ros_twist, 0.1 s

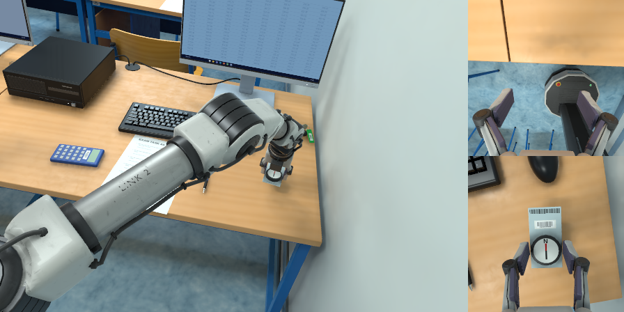R 679 -622 831, 34 -6 -94, -16 -99 0, 54. L 493 279 870, 0 0 -100, 0 -100 0, 96. Camera -113 -499 1543, 76 0 -65, 12 -98 14

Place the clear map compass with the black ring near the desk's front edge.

right_twist: {linear: {x: -0.139, y: 0.128, z: -0.001}, angular: {x: 0.03, y: 0.00, z: 0.28}}
right_gripper: {position: 0.044}
left_twist: {linear: {x: 0.000, y: 0.000, z: 0.000}, angular: {x: 0.00, y: 0.00, z: 0.00}}
left_gripper: {position: 0.096}
